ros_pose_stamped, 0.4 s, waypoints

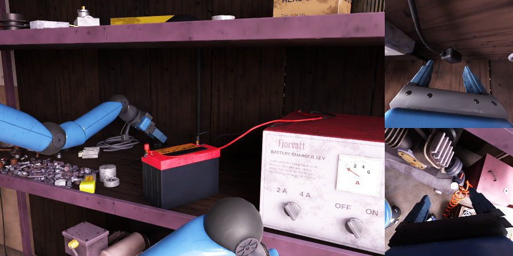R 671 -225 806, 40 28 -87, 90 -31 31, 94. L 709 691 891, 71 25 -66, -32 95 2, 72. Camera 401 -655 1216, 32 93 -21, 95 -32 0
right_pose: {position: {x: 0.6706, y: -0.2248, z: 0.8057}, orientation: {x: 0.769, y: 0.588, z: 0.251, w: 0.011}}
right_gripper: {position: 0.0940}
left_pose: {position: {x: 0.7089, y: 0.6908, z: 0.8912}, orientation: {x: -0.141, y: 0.900, z: 0.077, w: 0.406}}
left_gripper: {position: 0.0717}

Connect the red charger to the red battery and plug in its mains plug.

left_pose: {position: {x: 0.7111, y: 0.6932, z: 0.8651}, orientation: {x: -0.138, y: 0.898, z: 0.083, w: 0.409}}
